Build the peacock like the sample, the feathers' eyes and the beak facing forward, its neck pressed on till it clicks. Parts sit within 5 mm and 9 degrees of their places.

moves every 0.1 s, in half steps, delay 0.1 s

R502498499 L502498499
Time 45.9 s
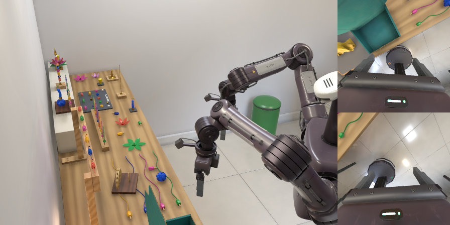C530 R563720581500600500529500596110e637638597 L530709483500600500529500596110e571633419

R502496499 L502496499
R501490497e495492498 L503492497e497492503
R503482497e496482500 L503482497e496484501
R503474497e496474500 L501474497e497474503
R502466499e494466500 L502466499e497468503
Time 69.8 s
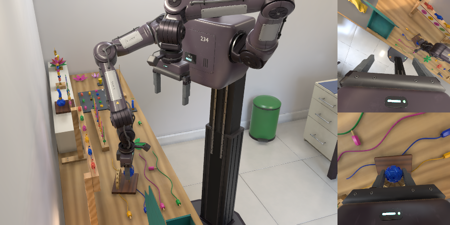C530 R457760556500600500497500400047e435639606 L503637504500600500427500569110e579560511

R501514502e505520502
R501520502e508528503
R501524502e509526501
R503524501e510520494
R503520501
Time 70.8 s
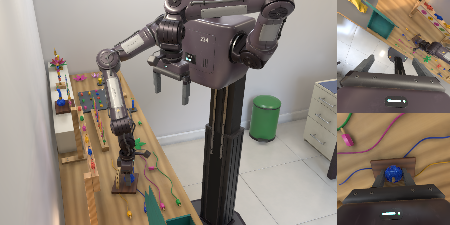C530 R457769556500600500497500400058e438646606 L503637504500600500427500569110e579560512

hold
hold
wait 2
R501490502
R501480502
R501466502
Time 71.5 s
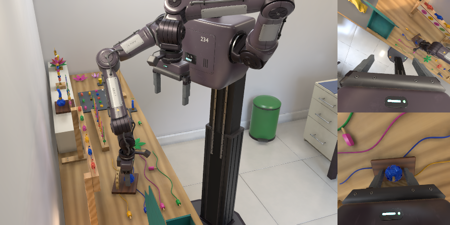C530 R457767556500600500497500400058e437645606 L503637504500600500427500569110e579561512

R501454504
R503454501
R503460501
R501470502
R501480502
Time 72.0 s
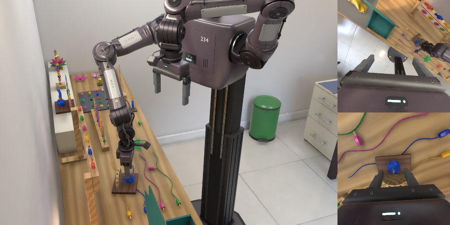C530 R457756556500600500497500400058e434639609 L503637504500600500427500569110e579561512

hold
hold
R501498502
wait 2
Re502516510
R503500501e502532523
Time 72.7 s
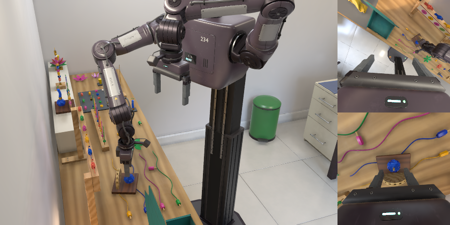C530 R457755556500600500497500400058e434639610 L503637504500600500427500569110e579560511

Re504542528
Re507544529
R501498502e510542526
Re512542525
Re515542522
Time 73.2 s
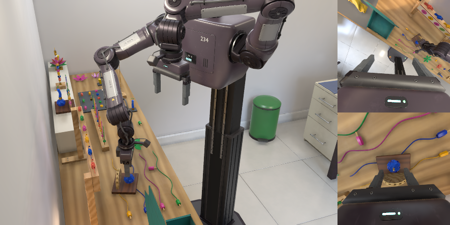C530 R457755556500600500497500400058e436651618 L502637504500600500427500569110e579560511

Re517540521
Re518538519
hold
hold
hold
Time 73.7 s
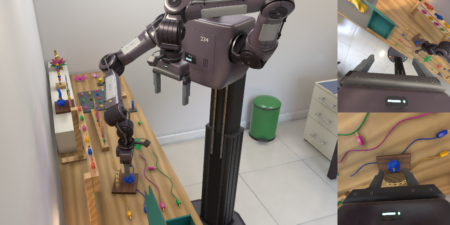C530 R457755556500600500497500400058e438658623 L503637504500600500427500569110e579560511

hold
R502490510500500500482
R500480523
R498476552500496500500
R497478581500492500500
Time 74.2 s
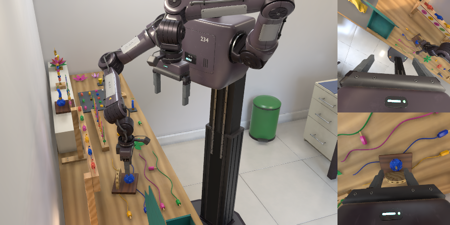C530 R457752562500600500498500400042e436656628 L503637504500600500427500569110e579560511

R497480600500484500500
R497482608500474500500
R495486611500466500500
R497488610500464500500
R497488608500464500500
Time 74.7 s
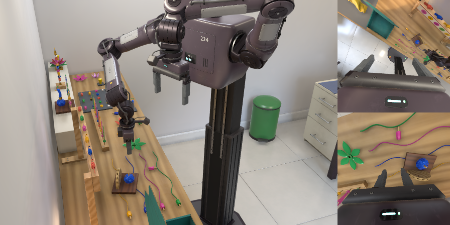C530 R455747591500600500523500403040e433646655 L502637504500600500427500569110e579560511

R497490608500462500500
R497492610500462500500
R497490610500462500500
R497490608500464500500
R497492610500464500500
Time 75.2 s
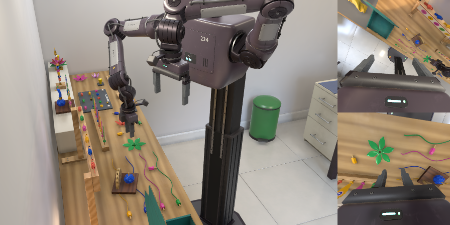C530 R454745621500600500556500417040e440629680 L502637504500600500427500569110e578560511

R497492608500462500500
R497492608500462500500
R497492608500462500500
R497492610500462500500
R497492610500462500500
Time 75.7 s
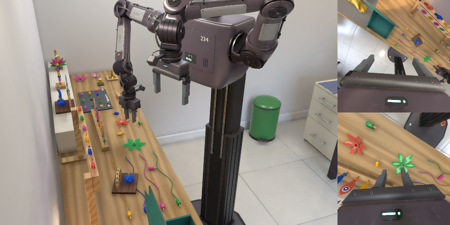C530 R452743651500600500581500441040e452610693 L502637504500600500427500569110e578560511

R497492610500462500500e535448519
R497492610500462500500
R497494608500462500500
R497494610501462502500
R497494608501462502500
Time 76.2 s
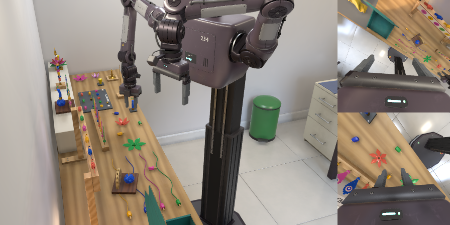C530 R450741682500600500597500474040e458598695 L502637504500600500427500569110e578560511

R497496608500462500500
R497498610500464500500
R499498610500470500500e496508500
R498500606500476500500e497516503
R497504593501486502500e490528502
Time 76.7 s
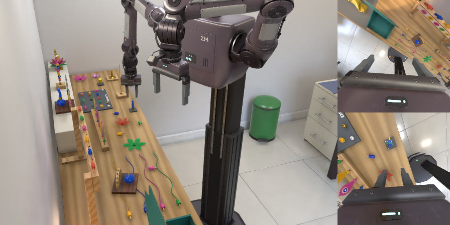C530 R449741714500600499600500506040e457598695 L502637504500600500427500569110e578560511

R500510577501494502500e481534496
R500520551500498500500e472542489
R501530525e472546487
R501530508e479540491
R501522502e487530494
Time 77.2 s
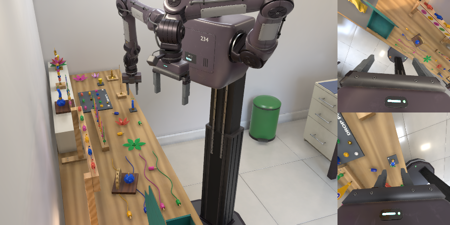C530 R448747724500600499600500508040e451608693 L502637504500600500427500569110e578561511

R504512500e492516495
hold
hold
hold
hold
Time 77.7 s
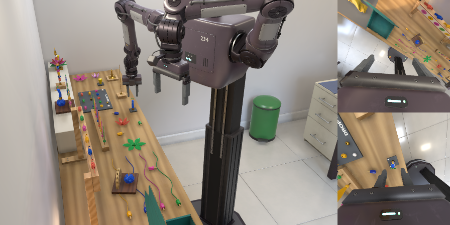C530 R448749724500600500600500507040e450610692 L502637504500600500427500569110e578561511

hold
hold
hold
R504498499
hold
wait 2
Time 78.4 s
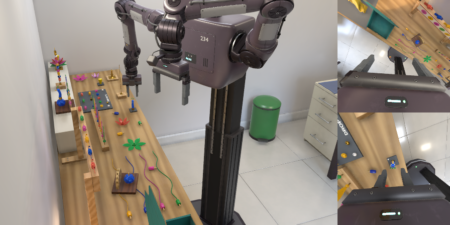C530 R448749724500600499600500507040e450610692 L502637504500600500427500569110e578561511

R500498500500502500500
R498496501500504500500
R498500501500510500500
R501508502500516500500
R503522501501514502500
R503534501501508502500
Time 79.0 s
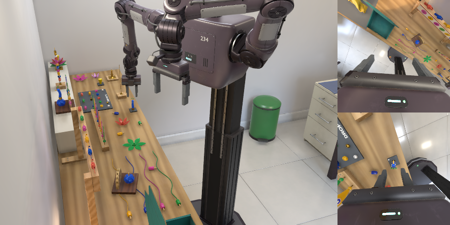C530 R448750724500600499600500498040e450613692 L502637504500600500427500569110e578561511

R504546499500504500500
R502550499
R503548501
R504540500
R504532500
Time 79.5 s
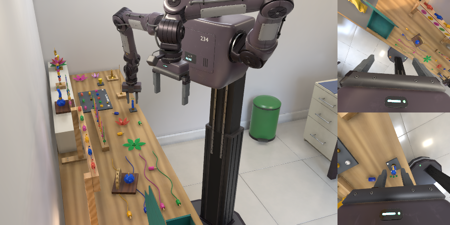C530 R448764724500600499600500496040e447628689 L502637504500600500427500569110e578561511

R502522499e504524499
R502510499
hold
hold
hold
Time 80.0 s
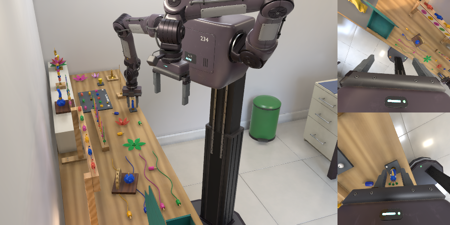C530 R448767724500600500600500496040e448631688 L502637504500600500427500569110e578561511

R503498501500500500460
hold
hold
hold
hold
hold
